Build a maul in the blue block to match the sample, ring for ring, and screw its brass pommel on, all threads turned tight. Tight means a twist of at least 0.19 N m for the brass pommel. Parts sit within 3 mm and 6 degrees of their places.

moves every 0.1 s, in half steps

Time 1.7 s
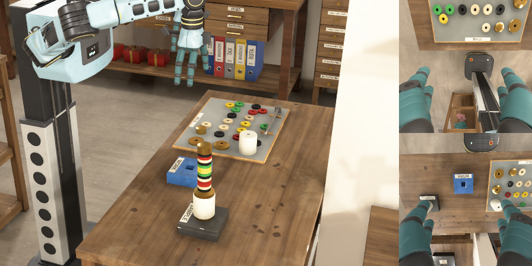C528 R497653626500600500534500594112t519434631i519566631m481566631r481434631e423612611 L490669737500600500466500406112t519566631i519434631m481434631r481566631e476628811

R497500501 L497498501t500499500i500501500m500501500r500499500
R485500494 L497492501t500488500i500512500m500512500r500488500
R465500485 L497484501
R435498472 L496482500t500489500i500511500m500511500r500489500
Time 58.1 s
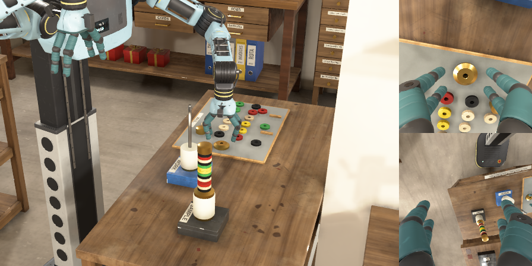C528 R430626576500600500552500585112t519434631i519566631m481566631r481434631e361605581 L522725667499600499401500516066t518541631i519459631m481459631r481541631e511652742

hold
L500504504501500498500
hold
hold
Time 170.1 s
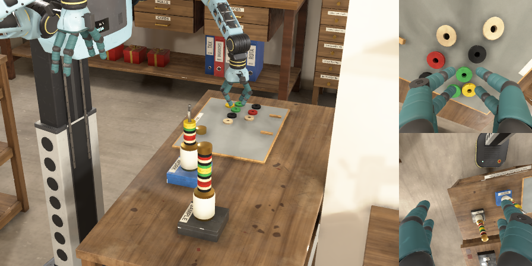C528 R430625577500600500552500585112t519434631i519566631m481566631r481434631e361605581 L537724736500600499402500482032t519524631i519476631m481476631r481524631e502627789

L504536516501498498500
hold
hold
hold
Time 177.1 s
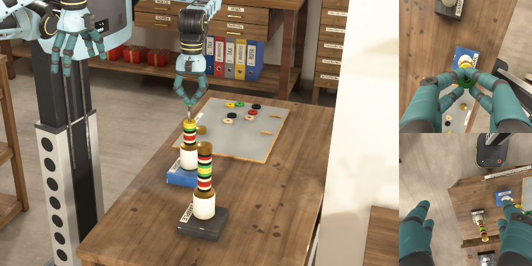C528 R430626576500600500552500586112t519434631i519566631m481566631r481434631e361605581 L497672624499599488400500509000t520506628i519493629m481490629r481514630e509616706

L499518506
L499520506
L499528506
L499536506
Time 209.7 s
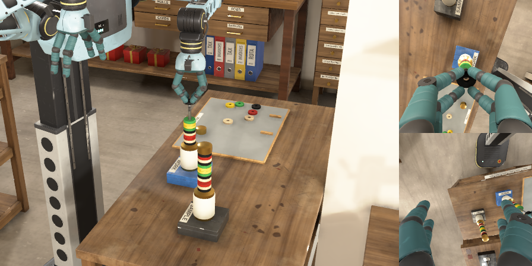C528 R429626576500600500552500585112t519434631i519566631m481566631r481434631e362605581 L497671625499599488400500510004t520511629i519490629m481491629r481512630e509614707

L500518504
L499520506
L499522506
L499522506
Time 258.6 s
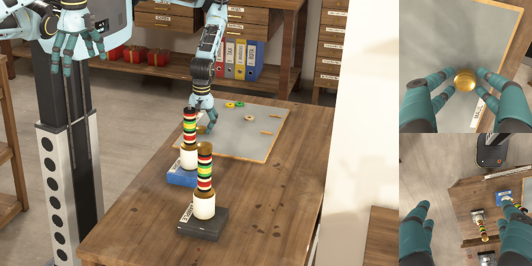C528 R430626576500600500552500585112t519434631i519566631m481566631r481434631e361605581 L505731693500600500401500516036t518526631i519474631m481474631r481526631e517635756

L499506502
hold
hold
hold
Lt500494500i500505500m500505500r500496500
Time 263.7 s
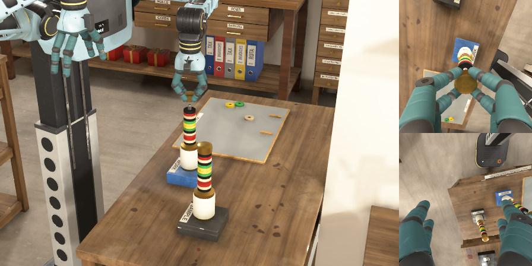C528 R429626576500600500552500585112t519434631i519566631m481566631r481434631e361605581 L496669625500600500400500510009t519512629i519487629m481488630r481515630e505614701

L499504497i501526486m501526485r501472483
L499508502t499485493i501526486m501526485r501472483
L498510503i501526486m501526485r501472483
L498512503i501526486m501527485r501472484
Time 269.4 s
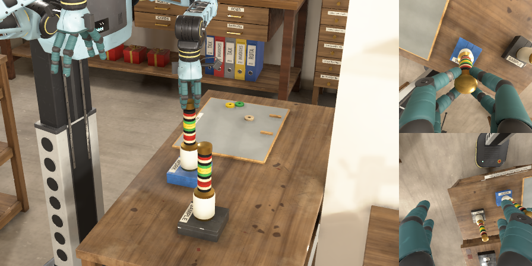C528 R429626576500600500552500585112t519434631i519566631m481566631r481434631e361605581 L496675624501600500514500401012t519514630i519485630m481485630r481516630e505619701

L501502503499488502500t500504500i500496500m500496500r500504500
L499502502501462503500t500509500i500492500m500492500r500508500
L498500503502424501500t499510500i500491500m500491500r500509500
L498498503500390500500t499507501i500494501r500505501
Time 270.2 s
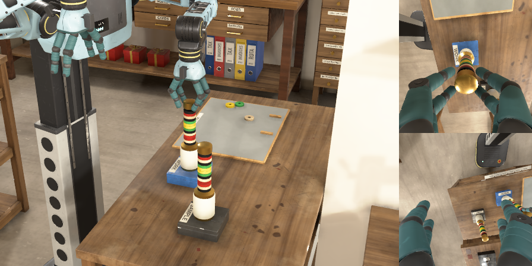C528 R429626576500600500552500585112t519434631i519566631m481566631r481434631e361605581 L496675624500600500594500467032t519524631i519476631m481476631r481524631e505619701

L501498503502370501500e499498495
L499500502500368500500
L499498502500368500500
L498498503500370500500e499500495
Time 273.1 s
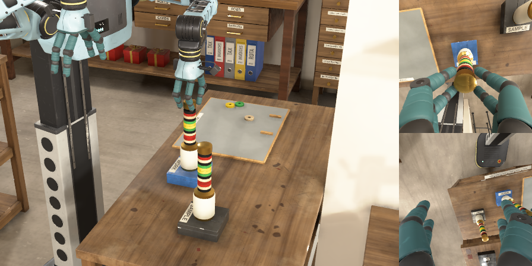C528 R429626576500600500552500585112t519434631i519566631m481566631r481434631e361605581 L496675624500600500455500411026t519521631i519479631m481479631r481521631e505617700

L500500504500508500500t500495500i500506500m500506500r500495500
L498498503500514500500t500495500i500506500m500506500r500495500
L498498503500550500500t500495500i500506500m500506500r500495500
L498498503498590499500t500495500i500506500m500506500r500495500
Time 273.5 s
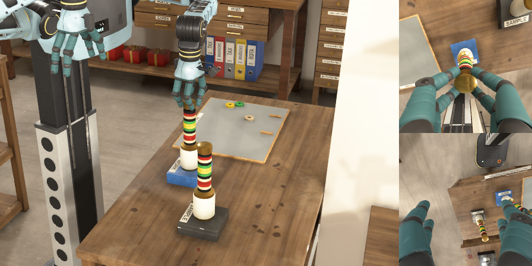C528 R430626576500600500552500585112t519434631i519566631m481566631r481434631e361605581 L496675624500600500439500421015t519515631i519484632m481485632r481516631e505618700

L499500502498620499500t500499499i500502499m500502499r500498499e498502496
L500500504498630499500t499495497i500510495m500509496r500490496
L498500503500632500500t499490495i500518491m500517492r500483492
L498498503499632502500t499486494i500522489m500521490r500479490
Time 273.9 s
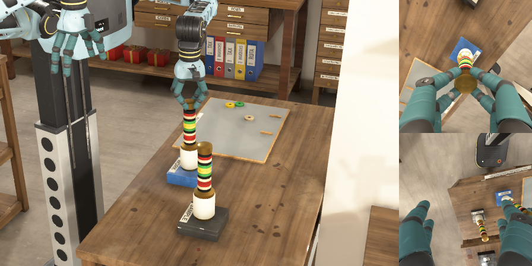C528 R430626576500600500552500586112t519434631i519566631m481566631r481434631e361605581 L496675624500600500401500487012t519514630i519486631m481487631r481515631e505618700

L499498502499630502500t500487495e498500496
L498498503497630501500i500520491
L498498503498632499500
L498496503498632499500
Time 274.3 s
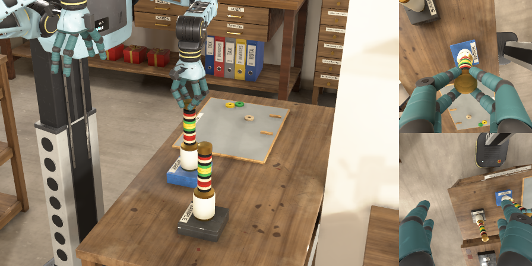C528 R430626576500600500552500585112t519434631i519566631m481566631r481434631e361605581 L496675624500600500422500563011t519513630i519486631m481487631r481514630e505618700

L498496503500632500500e499500497
L500498504500630500500
L500498504500632500500
L498496503499632502500e499500497
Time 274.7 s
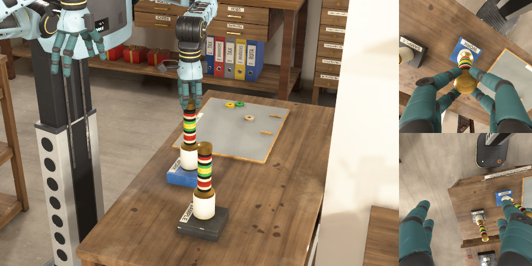C528 R430626576500600500552500585112t519434631i519566631m481566631r481434631e361605581 L496675624500600500492500600011t519513630i519486631m481487631r481514630e505619700

L498496503499632502500
L498498503497630501500
L498498503498630499500e499498497
L498498503498632499500
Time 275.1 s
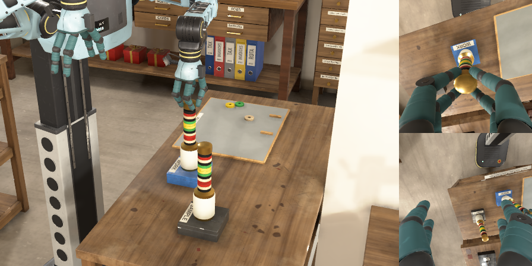C528 R430626576500600500552500585112t519434631i519566631m481566631r481434631e361605581 L496675624500600500566500575011t519513630i519486631m481487631r481514630e505619701

L500496504500632500500
L498498503500632500500
L498498503500632500500e498498496
L498498503498632499500
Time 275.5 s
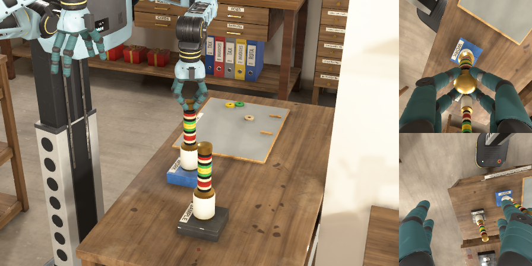C528 R430626576500600500552500585112t519434631i519566631m481566631r481434631e361605581 L496675624500600500599500514011t519513630i519486631m481487631r481514630e505619700

L500496504498632499500
L500496504498630499500
L498498503500630500500e498498496
L498498503498630499500
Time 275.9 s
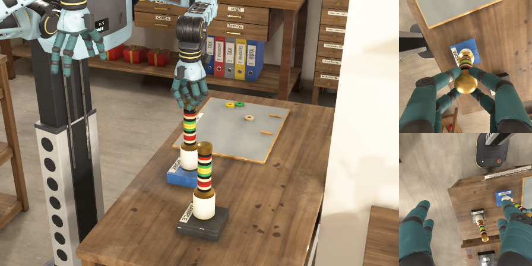C528 R430626576500600500552500585112t519434631i519566631m481566631r481434631e361605581 L496675624500600500579500438011t519513630i519486631m481487631r481514630e505619700

L498498503498632499500
L500496504498624499500
L500496504500588500500
hold
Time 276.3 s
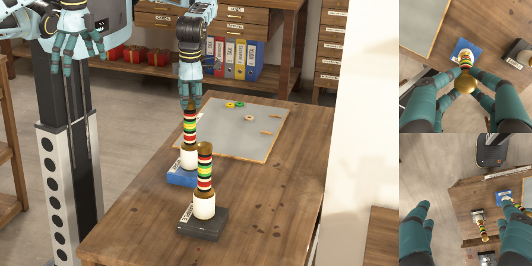C528 R430626576500600500552500585112t519434631i519566631m481566631r481434631e361605581 L496675624500600500514500401011t519513630i519486631m481487631r481514630e505620700

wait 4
L498496503
L498494503
hold
hold
Lt499494498i500511496m500510496r500489496
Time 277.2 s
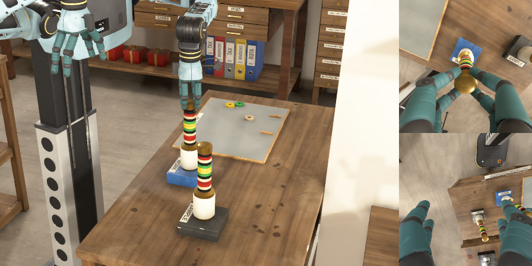C528 R430626576500600500552500585112t519434631i519566631m481566631r481434631e361605581 L496675624500600500512500401011t519513630i519486631m481487631r481514630e505620700

L499494506500496500500t500500499i500501500m500501500r500500499
L499494506500492500500t500502500i500498500m500498500r500502500
L498494503500482500500t500504500i500496500m500496500r500504500e499494497
L498496503500448500500t500508500i500492499m500491499r500508500
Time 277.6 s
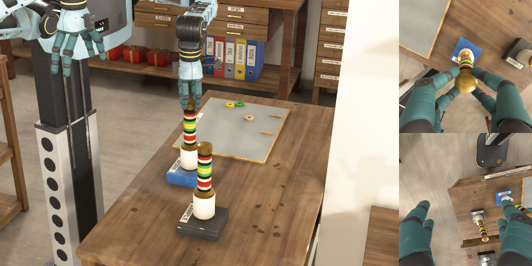C528 R429626576500600500552500585112t519434631i519566631m481566631r481434631e361605581 L496674624500600500519500402019t520517630i519483631m481483631r481518631e505619700

L498498503500408500500t499509500i500491499m500490499r500509500
L500500504500380500500i500494500m500493500r500505500e500500500
L500500504500372500500t499502500m500497500
L500498504500370500500
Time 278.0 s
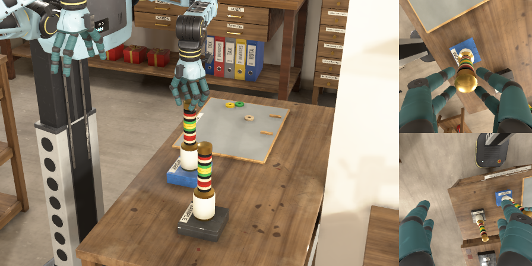C528 R430626576500600500552500585112t519434631i519566631m481566631r481434631e361605581 L496674624500600500578500438033t519525630i519476631m481476631r481524631e505619701

L498498503502370501500e499498497
L498498503502368501500
L498500503502368501500
L500500504500368500500e499498497
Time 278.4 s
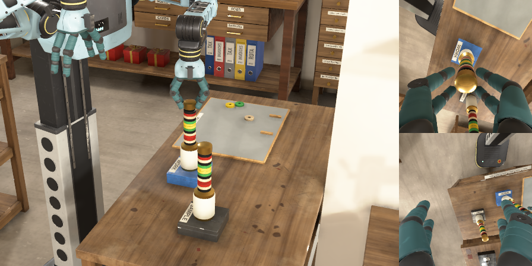C528 R429626576500600500552500585112t519434631i519566631m481566631r481434631e361605581 L496674624500600500600500504033t518524630i519475631m481476631r481524631e505619700

L500500504500370500500
L501498503500370500500
L498498503502370501500e498498496
L498498503502368501500
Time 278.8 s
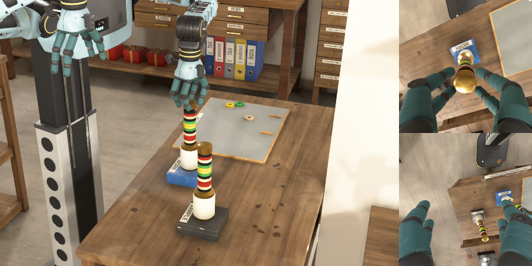C528 R430626576500600500552500585112t519434631i519566631m481566631r481434631e361605581 L496675624500600500567500575033t518524630i519475631m481476631r481524631e505619700

L498498503500368500500
Re502498501 L500498504500370500500e498498499
L500498504500370500500
L500498504500370500500
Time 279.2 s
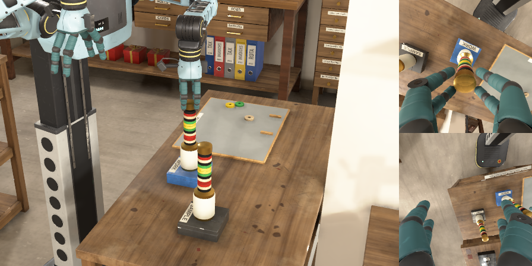C528 R429626576500600500552500585112t519434631i519566631m481566631r481434631e361605581 L496674624500600500492500600033t518524630i519475631m481476631r481524631e505618701

L498500503500368500500e499500497
L498500503500368500500
L498500503500370500500
Re500500500 L501498503500370500500e498496496
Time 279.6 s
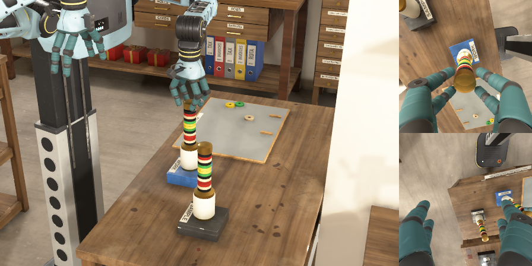C528 R429626576500600500552500585112t519434631i519566631m481566631r481434631e361605581 L496675624500600500417500555033t518524630i519475631m481476631r481524631e505618700

L500498504500370500500
L500498504500368500500
Re502498501 L498498503500368500500e499498497
L498498503500368500500
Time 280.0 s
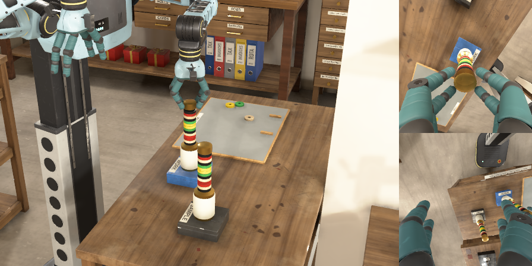C528 R430626576500600500552500585112t519434631i519566631m481566631r481434631e361605581 L496674624500600500402500478033t518524630i519475631m481476631r481524631e505618701

L499498502500370500500
L498498503500370500500e498498496
L500500504500378500500
L500500504500414500500
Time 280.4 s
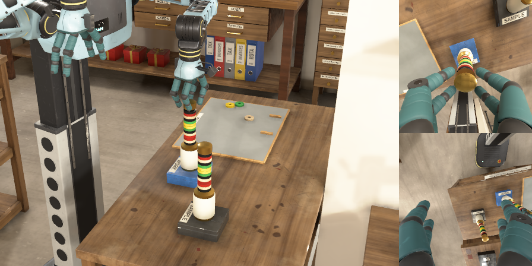C528 R429626576500600500552500585112t519434631i519566631m481566631r481434631e361605581 L496674624500600500439500421033t518524630i519475631m481476631r481524631e505618701

L500498504500456500500
hold
L498498503
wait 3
L500500504
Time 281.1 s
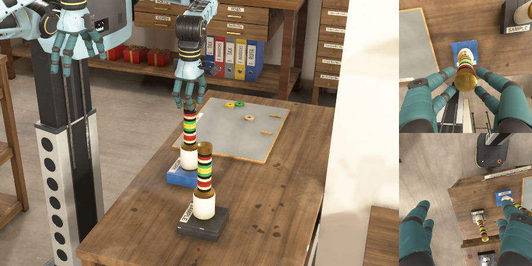C528 R429626576500600500552500585112t519434631i519566631m481566631r481434631e361605581 L496674624500600500455500411033t518524630i519475631m481476631r481524631e505618701

L500502504
hold
hold
hold
L499498502500502500500t500496500i500505500m500504500r500496500
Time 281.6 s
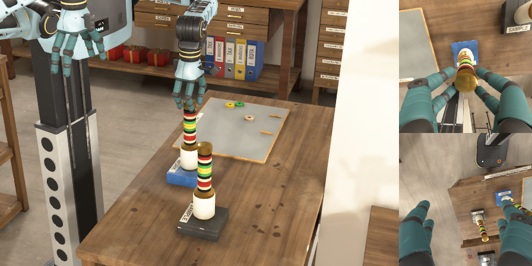C528 R429626576500600500552500585112t519434631i519566631m481566631r481434631e361605581 L496675625500600500455500411032t518524630i519476631m481476631r481524631e505618701

L499498502500504500500
L498498503500508500500m500504500r500496500
L498500503500516500500t500497500i500505500m500504500r500496500
L500500504500550500500t500497500m500504500r500496500
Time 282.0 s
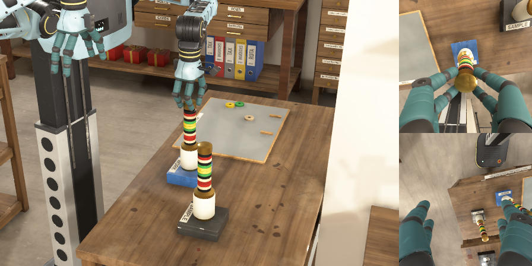C528 R429626576500600500552500585112t519434631i519566631m481566631r481434631e361605581 L496675624500600500451500413023t518520630i519481631m481480631r481520631e505618700

L500500504500590500500t500497500i500504500m500504500r500496500e498500496
L498498503498618499500t500497500i500505500m500504500r500496500
L498498503497628501500t500502500i500500501m500504500r500499500
Re500500500 L498500503497632501500t500499500i500504499m500503499r500496499e498500499
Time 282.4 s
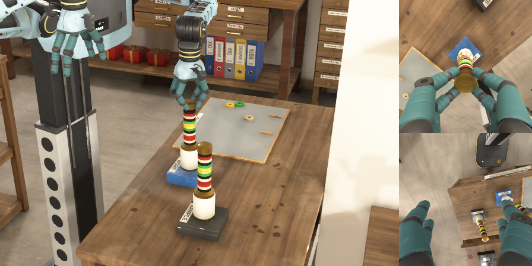C528 R430626576500600500552500585112t519434631i519566631m481566631r481434631e361605581 L496675624500600500406500467020t518518631i519483632m481484631r481518631e505618701

L500500504500632500500t500494498i500512495m500510496r500488496
L500500504498632499500t500488496i500520491m500517492r500481492
L498498503500630500500t500487495i500521490m500519492r500480491
L498498503500632500500t500489496e499502497
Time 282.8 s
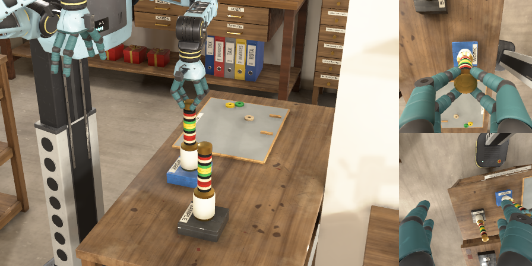C528 R430626576500600500552500585112t519434631i519566631m481566631r481434631e361605581 L496675624500600500411500546014t519515630i519485631m481488629r481515630e505618701

L498498503500632500500i500520491m500516493
L498496503497632501500m500515493
L498496503497630501500e499500497
L498498503498630499500
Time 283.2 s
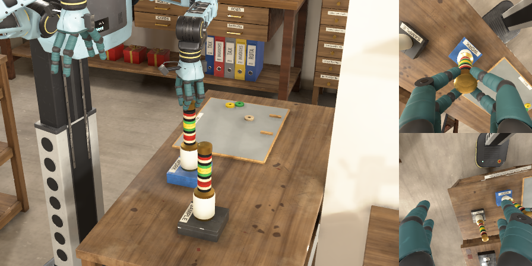C528 R430626576500600500552500585112t519434631i519566631m481566631r481434631e361605581 L496675624500600500471500596014t519514630i519485631m481488629r481515630e505619701

L500498504500632500500
L498498503500632500500
L498496503500632500500e499498497
L498496503498632499500
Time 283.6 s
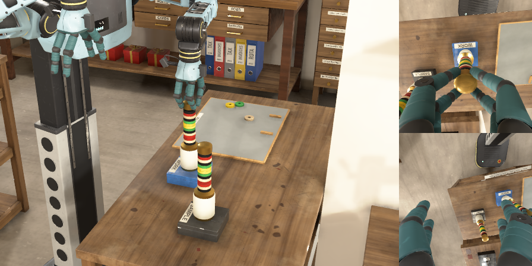C528 R430626576500600500552500585112t519434631i519566631m481566631r481434631e361605581 L496675624500600500541500591013t519514630i519485631m481488629r481515630e505619700

L500496504498632499500
L500498504500630500500e499500497
L500498504500630500500
L498496503500632500500
